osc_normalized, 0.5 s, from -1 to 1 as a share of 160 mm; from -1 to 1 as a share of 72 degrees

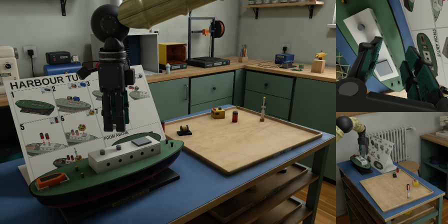R 819 -152 170, 0 1 -100, 50 -87 -1, 44. Camera 363 333 407, 50 -80 -31, -85 -53 -1

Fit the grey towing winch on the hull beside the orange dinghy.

[-0.100, -0.761, -0.028, -0.005, -0.002, -0.343, 0.21]
